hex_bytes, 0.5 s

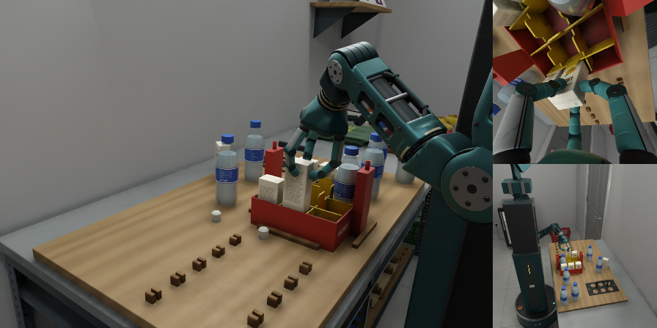R 131 259 731, -21 97 14, -9 12 -99, 27, tips 0 -24 151, 14 8 150, -22 12 151. Base. Camera 434, 1 32 95, 100 -3 0

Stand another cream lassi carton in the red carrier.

8A1841A90800800800EB080080080081A80D81A7F3800800800800800
